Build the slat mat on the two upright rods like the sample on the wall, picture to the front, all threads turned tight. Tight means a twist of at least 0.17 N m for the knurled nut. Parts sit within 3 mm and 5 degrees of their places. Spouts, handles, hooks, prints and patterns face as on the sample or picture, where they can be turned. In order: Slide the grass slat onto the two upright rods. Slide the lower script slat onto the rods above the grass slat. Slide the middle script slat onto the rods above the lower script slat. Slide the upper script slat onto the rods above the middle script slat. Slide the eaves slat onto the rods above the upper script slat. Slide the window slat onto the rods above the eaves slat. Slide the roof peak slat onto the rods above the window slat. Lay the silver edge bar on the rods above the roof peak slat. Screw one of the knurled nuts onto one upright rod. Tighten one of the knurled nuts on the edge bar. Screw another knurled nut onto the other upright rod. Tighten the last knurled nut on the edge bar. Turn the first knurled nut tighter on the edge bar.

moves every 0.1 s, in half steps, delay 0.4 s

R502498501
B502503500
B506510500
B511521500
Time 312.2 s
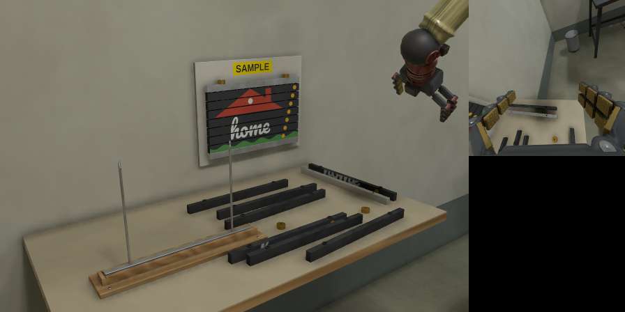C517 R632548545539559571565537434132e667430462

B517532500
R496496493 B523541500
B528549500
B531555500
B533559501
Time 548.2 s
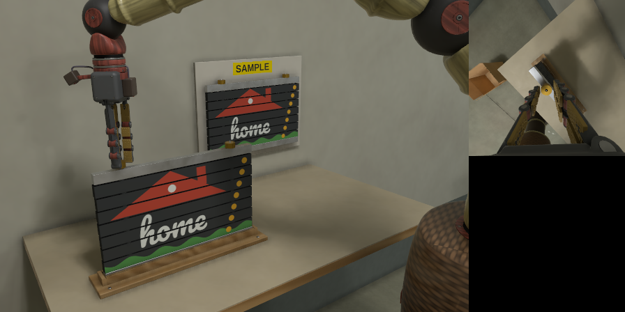C517 R438559463500600500503500600032e538468438

R504496501500384500500
R502498499500382500500
R502498499500382500500
R504496501500382500500
R504496501501382502500
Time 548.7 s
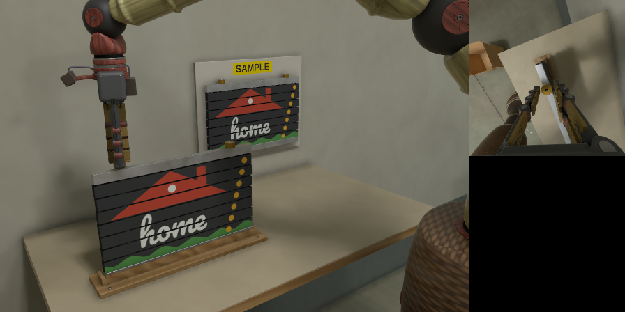C517 R438559463500600500453500588032e538468438

R504494501501382502500
R504496501500382500500
R504496501502382499500
R504498499500382500500
R504496499500382500500
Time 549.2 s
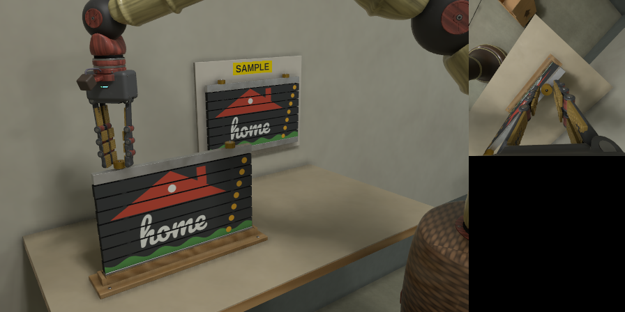C517 R438559463499600500400500504032e539468438

R504496501500382500500
R502496501501382502500
R502496501501382502500
R504496501502382499500
R504496501502382499500
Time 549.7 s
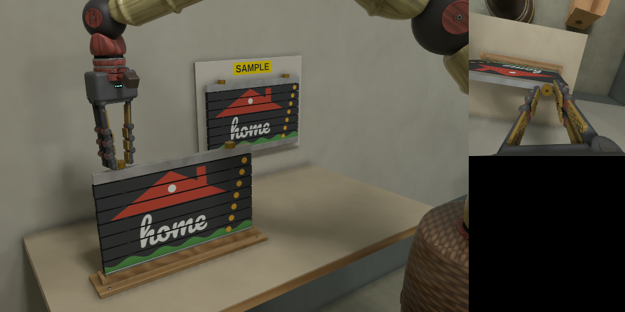C517 R438559463500600500446500416032e538468438

R504498499500382500500
R504496499500382500500
R504496499500382500500
R502496499501382502500
R502496501501382502500
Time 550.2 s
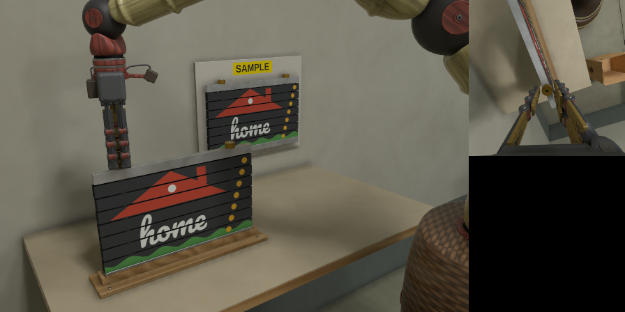C517 R438559463500600500546500411032e538468438

R504496501501382502500
R504496501502382499500
R504498501502382499500
R504496499500382500468
R504496499500382500500
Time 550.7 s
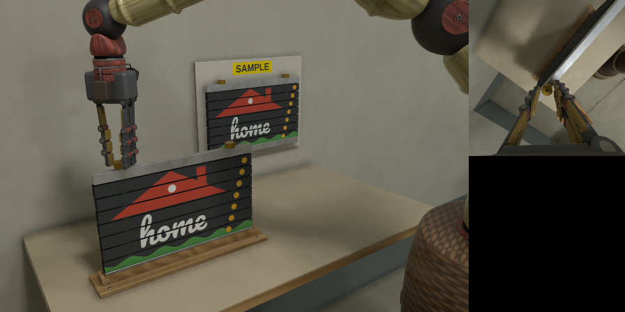C517 R438559463500600500600500495032e539468438

R504496501501390502500
R504496501501428502500
hold
hold
R504496501499500498500
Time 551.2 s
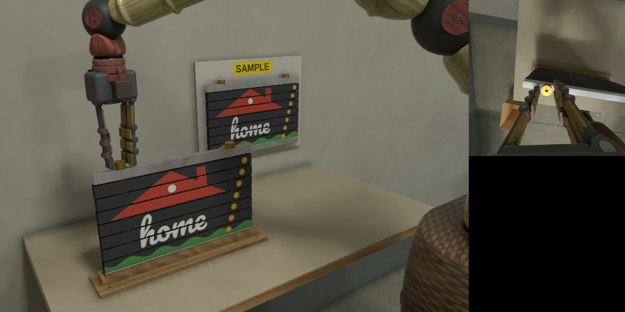C517 R438559463500600500563500578032e538468438

hold
R504496501500500500500
hold
R504496501
hold
